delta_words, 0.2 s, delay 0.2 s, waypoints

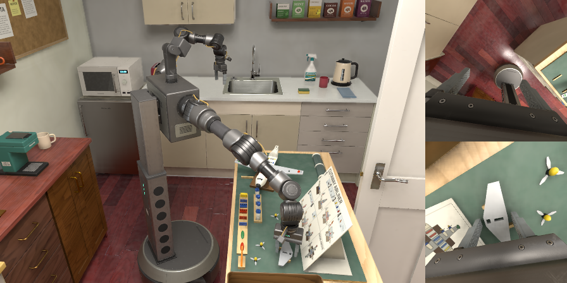R 279 1043 1011, 0 100 0, -95 0 33, 64. L 38 696 2254, 0 100 0, 44 0 -90, 110. Base. Camera 1080, -1 46 89, 100 2 0

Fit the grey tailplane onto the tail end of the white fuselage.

R right 0 tipright 1 close 24 L right 0 B501500500
